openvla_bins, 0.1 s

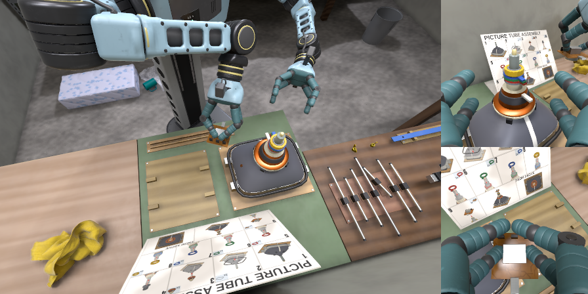R -5 -34 510, -19 92 34, -96 -24 13, 1, tips 18 -12 127, 19 5 125, -19 19 130, -19 -20 130. L 207 -135 580, -37 86 -34, -93 -33 18, 86, tips 18 51 131, 19 -51 131, -19 -51 131, -19 51 131. Base. Camera 723, -2 -44 -90

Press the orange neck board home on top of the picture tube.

143 124 119 128 123 118 45 128 130 127 128 125 127 128 125 127 128 131 127 128 128 128 128 128 128 198 128 128 128 128 128 128 128 128 128 128 128 128 128 128 128
